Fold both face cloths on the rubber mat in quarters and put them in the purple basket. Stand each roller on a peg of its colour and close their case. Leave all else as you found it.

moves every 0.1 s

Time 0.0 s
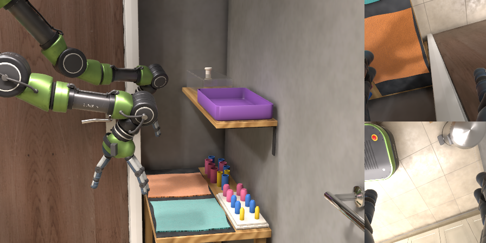C514 R455624557500600500598500479126t500425646i512574647m488574647e391543535 L458624701500600500402500521126t500575645i512426647m488426647e400550657

R498499499 L498499499
R498499499500500499500 L498499498500500499500
R499500499500500498500t500501500i500499500m500499500 L498499497501500498500t500499500i500501500m500501500
R498500498501499495500 L499498495502499495500
R498500497502498491500 L499498492503498492500
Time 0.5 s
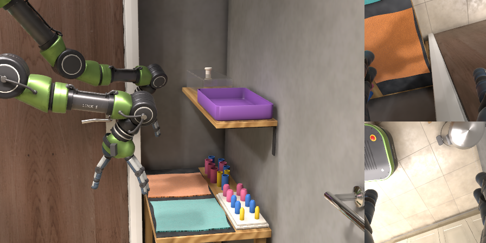C514 R456624557502600500598498479126t500426646i512573647m488573647e390544535 L458624701502600501402502520126t500574646i512427647m488427647e399551656

R495500495502497488500t500502501i500499501m500499501 L498499487503497489500t500497501i500502501m500502501
R494499493502496485500t500506502i500495501m500495501 L498499483504496486500t500499500i500501500m500501500
R493499493502494484500t500504501i500497501m500497501 L498499480504494485500t500497501i500502501m500502501
R493499493501493484500t500512503i500491502m500491502 L499499478503493485500t500491503i500507502m500507502
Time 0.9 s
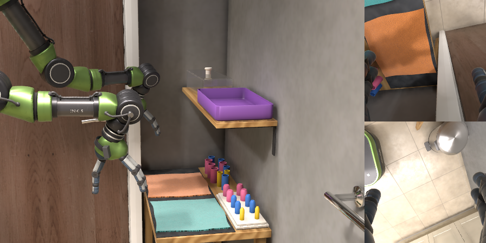C514 R455624555518598503597483484121t500430647i512569648m488569648e378554532 L458624696517598506403515516126t500572646i512428647m488428647e389558650

R493500493500491486500t500498499i500502499m500502499 L499499477501492486500t500499500i500501500m500501500
R493500493499490488500t500506501i500495501m500495501 L499499477499491488500t500491502i500507502m500507502
R493500493498488490500t500497497i500501498m500501498 L499499476497490489500t500501498i500500499m500500499
R491499493497487491500t500502500i500498500m500498500 L499499474496489489500t500498500i500502500m500502500
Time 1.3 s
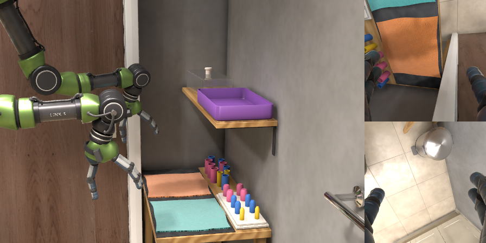C514 R453624553532595505595468495113t500435648i512565648m488565648e367560530 L458624688530595508405530506114t500565648i512434649m488434649e381563644

R490499493496485491500t500510501i500492501m500492501 L498499472495488489500t500492501i500507501m500507501
R488499493494484491500t500500499i500501499m500501499 L498498470494486489500t500499499i500501499m500501499
R488498492493483491500t500504500i500497500m500497500 L498498470492485490500t500500498i500500498m500500498
R488498492493482492500t500497498i500501498m500501498 L498498470491485491500t500502498i500499498m500499498
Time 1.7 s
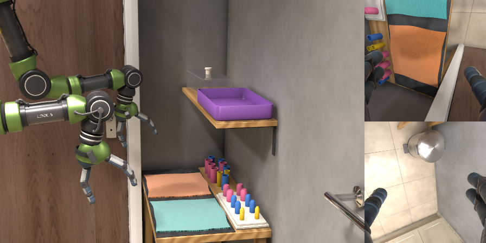C514 R450624551541591506590459515108t500438647i512563648m488563648e359564529 L458624679541591508410542489110t500563647i512436648m488436648e373566639

R488498492492482493500t500501499i500498499m500498499 L498498470490485492500t500498499i500502499m500502499
R488498493492482494500i500498499m500498499 L497498469489485492500t500498500i500501500m500501500
R488498493491482496500t500502499i500496499m500496499 L498498469489485493500t500490501i500507501m500507501
R488497493491483497500t500501500i500499500m500499500 L497498468489485495500t500497500i500504500m500504500
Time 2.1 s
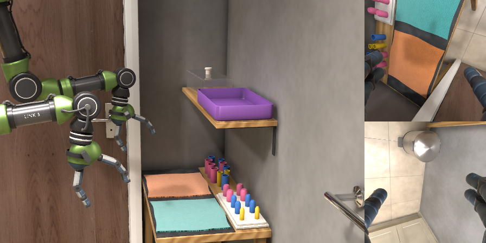C514 R446623548546589507581455538103t500439646i512560647m488560647e351566527 L458623668548588505418547467104t500560646i512439647m488439647e367568636

R489497493491483498500t500510501i500493501m500493501 L497497469489485497500t500498499
R489497493492484499500t500503500i500496500m500496500 L497497469489486498500t500498500i500501500m500501500
R490496493492484500500t500503500i500496500m500496500 L497496470489486499500t500489501i500507501m500507501
R490495493492484500500t500502500i500498500m500498500 L497496469489486500500t500498500i500503500m500503500
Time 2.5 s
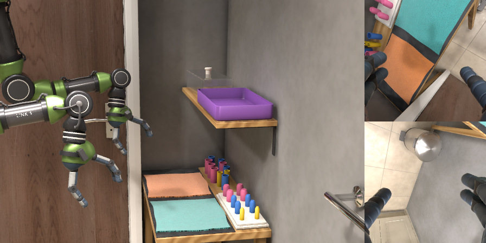C514 R443622546545589508571459557093t500444646i512555647m488555647e347567527 L457623658550587503427543448094t500554646i512443647m488443647e362568634

R489494493491484501500t500511500i500492500m500492500 L496494469489486500500t500500499i500503499m500503499
R489494493491484502500t500501500i500499500m500499500 L496494468489486501500t500500499i500499499m500499499
R489492493491484502500t500507500i500493500m500493500 L495493469489486502500t500490500i500505500m500505500
R489492493492484503500t500498499i500500499m500500499 L495492469489486503500t500497500i500503500m500503500
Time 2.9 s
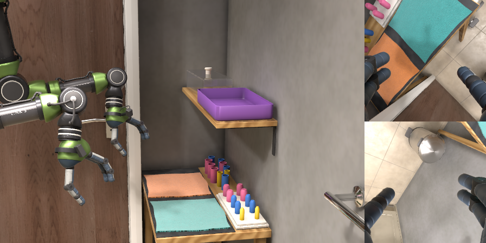C514 R439620544542590507559467574083t500450646i512550647m488550647e344568526 L456621647548588500437535431087t500550646i512446647m488446647e359569632

R489492493492484503500t500501499i500498500m500498500 L495492468489486503500t500491500i500510500m500510500
R490492493492484504500 L495491468489486503500t500502500i500500499m500500499
R490491493492483504500t500502500i500498500m500498500 L495491468489485504500t500501500i500501500m500501500
R490490493492483504500t500506500i500494500m500494500 L494490469489485505500i500501500m500501500
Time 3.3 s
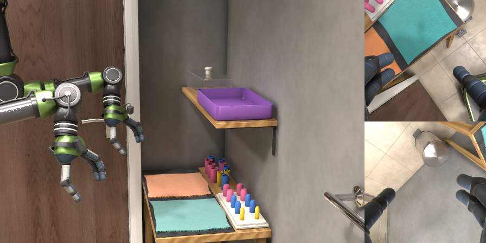C514 R436617542537593506544477587080t500451646i512548647m488548647e342568526 L455618636544590497449523417079t500547646i512451646m488451646e356569630

R489490493493483504500t500503500i500498500m500498500 L494490468490485505500
R489490494493483504500t500511499i500492500m500492500 L494489468490485505500i500501500m500501500
R490490494493483505500t500499500i500499500m500499500 L494489469490485505500t500498500i500502500m500502500
R490490494493483505500t500499500i500499500m500499500 L493489469491485505500t500490499i500507500m500507500
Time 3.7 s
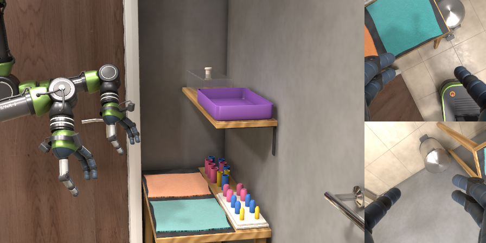C514 R433614540531595505526486595066t500459645i512542647m488542647e339569525 L453615625539592494464510407078t500548646i512453647m488453647e353569629

R490490494494483504500 L493490470491485505500t500498500i500502500m500502500
R490490494494482504500t500501500i500499500m500499500 L493490470492485506500t500490499i500509500m500509500
R490490494494482504500t500503500i500498500m500498500 L493490470492485506500t500501500i500501500m500501500
R490490494495482504500t500507500i500495500m500495500 L494489471493485506500t500501500i500501500m500501500
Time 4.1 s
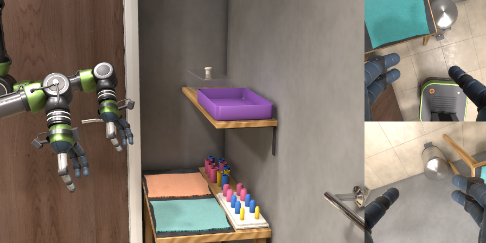C514 R429611538525597504506494600068t500457645i512543647m488543647e336569524 L451612615534594492481499402063t500539645i512460647m488460647e350569629

R490490494495483503500t500504500i500497500m500497500 L494489471493484505500t500503500i500499500m500499500
R490491494495482503500t500509499i500492499m500492499 L494489472494484505500t500499500i500501500m500501500
R490490495496482503500t500499500i500499500m500499500 L493489472494484506500t500497500i500502500m500502500
R490490495496482504500t500499500i500499500m500499500 L493489472495485506500t500492500i500506500m500506500
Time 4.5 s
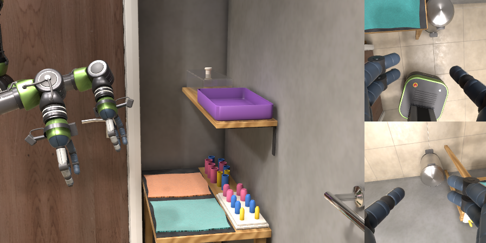C514 R426608536520598503485500599055t500464645i512537646m488537646e333569523 L449608605529595491501491400064t500541645i512459647m488459647e347569629

R490489495496483504500 L493489472496485506500t500497500i500503500m500503500
R491489495496482503500t500501500i500499500m500499500 L493489472496484506500t500490499i500508499m500508499
R490489495496482503500t500501500 L493488473496484507500t500501500i500501500m500501500
R490489494497482503500 L493488473497484507500t500501500i500501500m500501500
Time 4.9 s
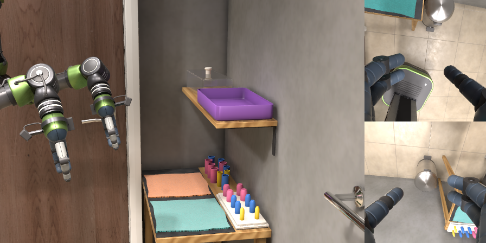C514 R423604534515599502464503593057t500462645i512537647m488537647e329569521 L447605596523597492520487403051t500533645i512466646m488466646e346569629

R490488495497482504500t500502500i500498500m500498500 L493487473498484507500
R490488495497482504500t500507499i500495499m500495499 L493487473498484507500t500500501i500501500m500501500
R490488495497482504500t500504500i500497500m500497500 L493488473499484507500t500499500
R491488495498482504500t500510498i500492499m500492499 L493488474499484507500
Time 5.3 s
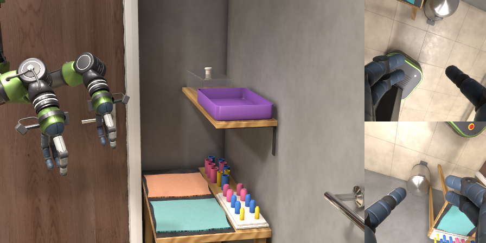C514 R420600532509600501445504583049t500467645i512534646m488534646e326569520 L444601587515599494539488409053t500536646i512465646m488465646e348569629

R491488496498482504500t500499501i500499501m500499501 L492487474500484507500t500497499i500502500m500502500
R491488496498482504500t500499501 L492486475500484507500t500493499i500505500m500505500
R490487496498482503500i500501500m500501500 L492486475501484507500t500497500i500503500m500503500
R490487496499483504500 L492487476501484507500t500491499i500508499m500508499
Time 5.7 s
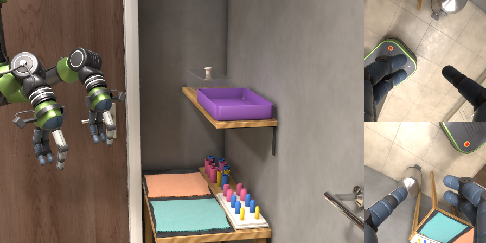C514 R417596531504600501428503569047t500467646i512532647m488532647e323569520 L442596578508600496557493418045t500531645i512469647m488469647e352569628

R492488496499484503500i500499500m500499500 L493488477502485506500t500502501i500501500m500501500
R493490497499486503500 L494489481502487505500i500499500m500499500
R494492497499489502500 L495491485501490504500
R495494499500493502500 L496494491501494503500
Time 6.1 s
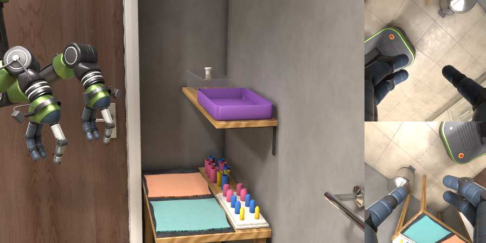C514 R414593530501600500417501556046t500467646i512531647m488531647e322569519 L440593571502600499570498428045t500532646i512470646m488470646e357569624

R497496499500496501500 L497497495501497502500
R498498500
hold
hold
hold
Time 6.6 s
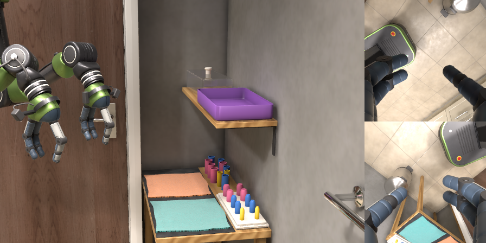C514 R414592529500600500415500553046t500467646i512531647m488531647e322569519 L439592570500600500572500430046t500533646i512469646m488469646e358569623

hold
R498499501 L498499500
hold
hold
L498499501
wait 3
B501500501
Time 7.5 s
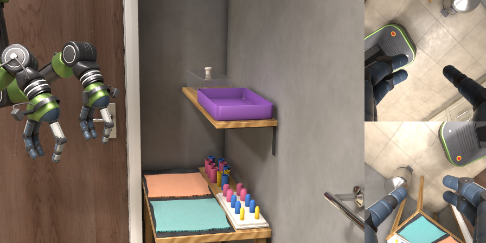C514 R414592530500600500415500553046t500467646i512531647m488531647e322569519 L439592570500600500572500430046t500533646i512469646m488469646e358569624

B505500507
R499500500 B513501518
B522502531
B531502542
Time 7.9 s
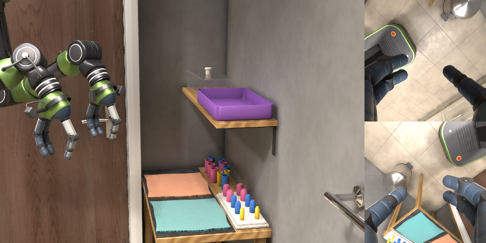C514 R422592535500600500412500547046t500467646i512531647m488531647e330569519 L445591577500600500576500435046t500533646i512469646m488469646e361569625

B538503552
B544504561
B549505569
B553506574
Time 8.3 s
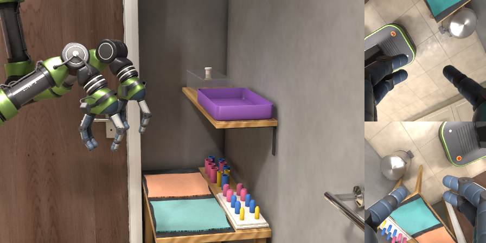C514 R449592554500600500405500530046t500467646i512531647m488531647e358569520 L464592599500600500587500451046t500533646i512469646m488469646e370569630

B555507577
B555507577
B554506577
B552506574
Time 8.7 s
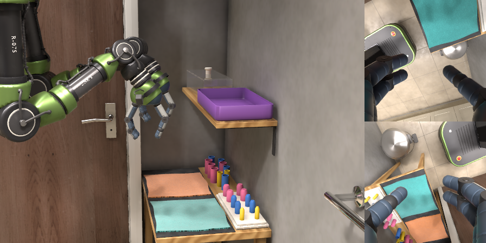C514 R476592583500600500400500507046t500467646i512531647m488531647e394569530 L479592631500600500596500472046t500533646i512469646m488469646e381569639

B549505569
B544504561
B538503553
B530503543
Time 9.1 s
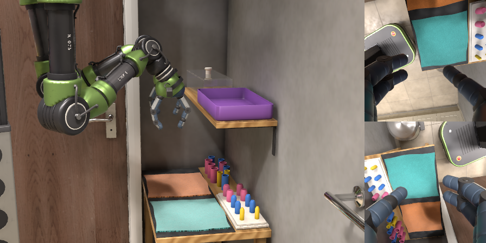C514 R491592610500600500401500489046t500467646i512531647m488531647e421569543 L485592657499600500599501489046t500533646i512469646m488469646e388569648

B522502532
B514501519
B506500508
hold
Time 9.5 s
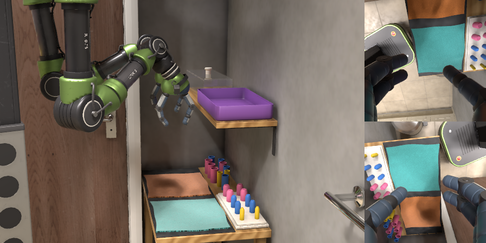C514 R493592618500600500401500485046t500467646i512531647m488531647e430569549 L486592665500600500600500494046t500533646i512469646m488469646e389569652

hold
hold
hold
hold
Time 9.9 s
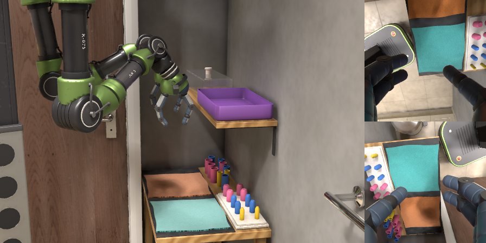C514 R493592617500600500401500485046t500467646i512531647m488531647e430569549 L486592664500600500600500494046t500533646i512469646m488469646e390569652

hold
hold
hold
hold
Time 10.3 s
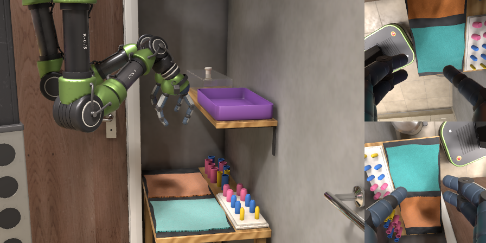C514 R493592617500600500401500485046t500467646i512531647m488531647e430569549 L486592664500600500600500494046t500533646i512469646m488469646e390569652

R499501499 L499500499
R500504500e501505501 L500504500e501505500
R500510500e501510501 L500510500e501510500
R500515500e501517501 L499516500e501517500
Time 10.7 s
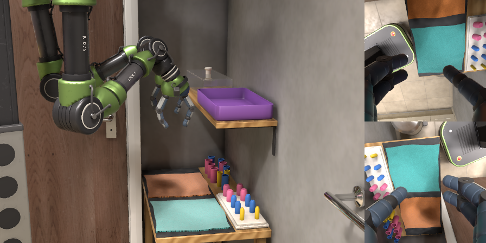C514 R493594617500600500401500485046t500467646i512531647m488531647e430571549 L486594664500600500600500494046t500533646i512469646m488469646e390570652

R499520500e500522501 L499520500e501522500
R499525499e500525500 L499525499e500525500
R498530499e499526499 L499530499e499526500
R499531499e499526499 L499531499e498526500
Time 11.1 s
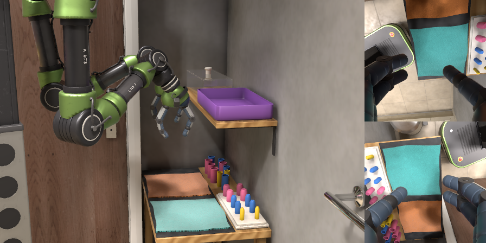C514 R493603617500600500401500485046t500467646i512531647m488531647e430578549 L486603664500600500600500494046t500533646i512469646m488469646e390578652

R499530500e499526499 L499530500e499526500
R499527500e500526500 L499527500e500526500
R499525500e500526501 L499525500e501526500
R499525500e500526501 L499525500e500526500
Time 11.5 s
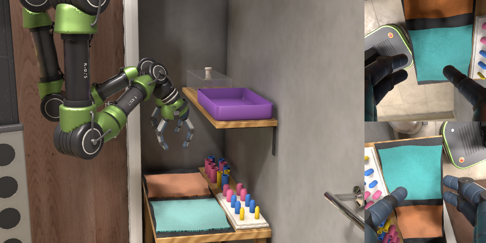C514 R493613617500600500401500485046t500467646i512531647m488531647e430587548 L486613664500600500600500494046t500533646i512469646m488469646e389587652

R499526499e500526500 L499525499e500526500
R499525499e500526500 L499525499e501526500
R499526499e500526500 L499526499e500526500
R499525500e501526501 L499525500e501526500
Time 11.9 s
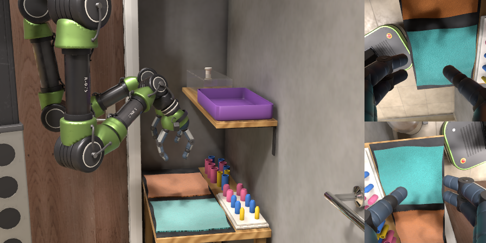C514 R493622617500600500401500485046t500467646i512531647m488531647e430596548 L486622664500600500600500494046t500533646i512469646m488469646e389596652

R499524500e501526501 L499524500e501526500
R499525500e501526501 L499525500e501526500
R499524500e500526501 L499524499e501526500
R499525499e500526500 L499525499e500526500
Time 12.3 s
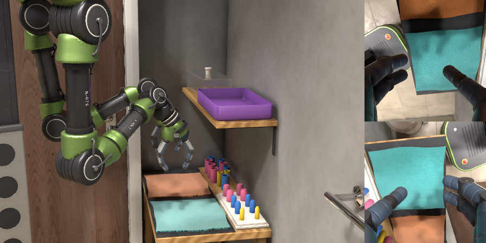C514 R493631617500600500401500485046t500467646i512531647m488531647e430605548 L486631664500600500600500494046t500533646i512469646m488469646e389605652

R499525499e500526500 L499525499e500526500
R499526499e500526500 L499526500e500526500
R499526500e500526501 L499526500e501526500
R499526500e500526501 L499526500e501526500
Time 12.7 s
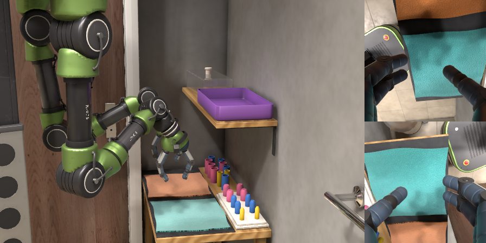C514 R493640617500600500401500485046t500467646i512531647m488531647e430614548 L486640664500600500600500494046t500533646i512469646m488469646e389614652

R500525500e500526501 L499525500e501526500
R500524500e501526501 L499524500e501526500
R499525499e500526501 L499524499e501526500
R499525499e500526500 L500525499e501526500
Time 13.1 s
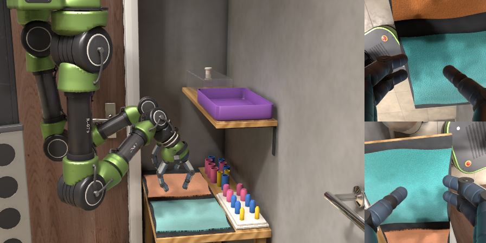C514 R493649617500600500401500485046t500467646i512531647m488531647e430623549 L486648664500600500600500494046t500533646i512469646m488469646e389623652

R499523499e501526501 L500523499e502526500
R499518500e502526503 L499519500e503525501
R499513500e502519503 L499513500e502519500
hold
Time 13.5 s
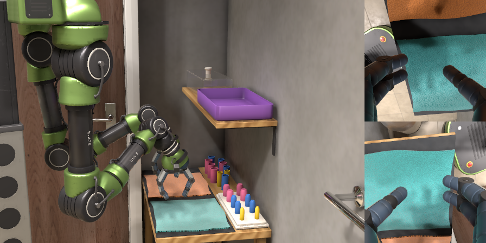C514 R493655617500600500401500485046t500467646i512531647m488531647e430632549 L486655664500600500600500494046t500533646i512469646m488469646e390631652

hold
hold
R502502499 L502501499
R506503500 L506502500
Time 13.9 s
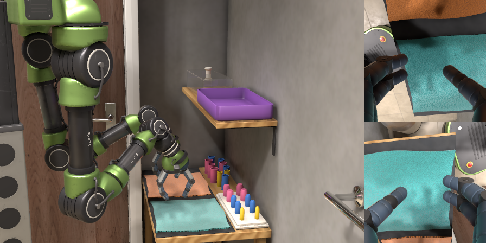C514 R494655617500600500401500485046t500467646i512531647m488531647e430632549 L486655664500600500600500494046t500533646i512469646m488469646e390632652

R512504501 L512504500
R518506502 L519507501
R524509502 L526509501
R529512503 L530512501
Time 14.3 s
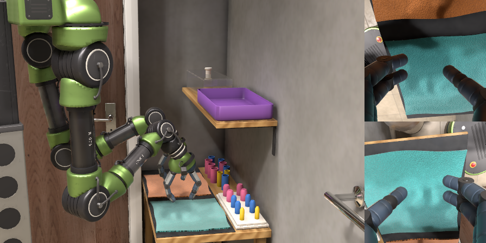C514 R500658618500600500401500485046t500467646i512531647m488531647e432633552 L493658664499600500600501494046t500533646i512469646m488469646e395631653

R531515503 L532514501500499499500
R532516503 L532516502
R531517503 L532517502
R530517503 L531517502
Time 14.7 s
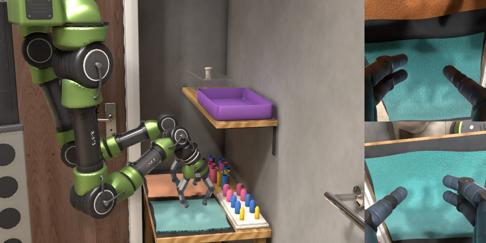C514 R511663619500600500401499485046t500467646i512531647m488531647e436632556 L505663665500600500600500495046t500533646i512469646m488469646e403630654

R529519503 L530518501
R528519503 L529519501
R527521502 L528521501
R526521502 L527522501
